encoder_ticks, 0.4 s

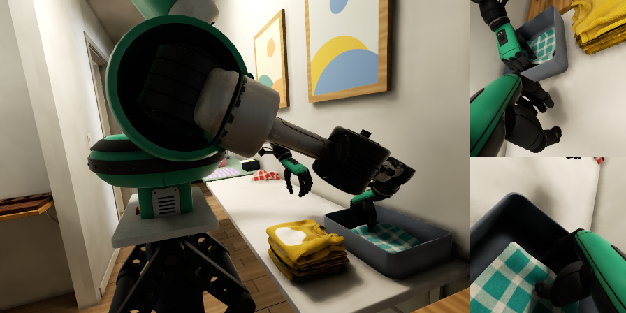R joints 64 8 -72 39 94 -62 -72, 560 -3 32, 1 -5 -100, 0 100 -5, 23, tips 14 28 124, 21 66 125, 4 66 125, -13 66 122, -28 68 109. L joints 58 66 -73 102 99 -49 -45, 448 208 106, 1 0 -100, -36 93 0, 30, tips 15 -24 124, 21 -69 125, 4 -69 125, -13 -70 121, -28 -71 109. Torso joints 329. Base. Camera -9 -548 408, 28 95 -16, 95 -29 -9
2782,2135,1233,2491,3121,1342,1224,23,14,28,124,21,66,125,4,66,125,-13,66,122,-28,68,109,2710,2798,1214,3212,3174,1494,1535,30,15,-24,124,21,-69,125,4,-69,125,-13,-70,121,-28,-71,109,329,0,0,2048

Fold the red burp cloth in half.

2761,2147,1274,2490,3161,1345,1172,22,15,28,124,21,66,125,4,66,125,-13,66,122,-27,68,109,2710,2798,1214,3212,3173,1494,1536,30,15,-24,124,21,-70,125,4,-69,125,-13,-69,122,-29,-71,110,329,0,0,2048
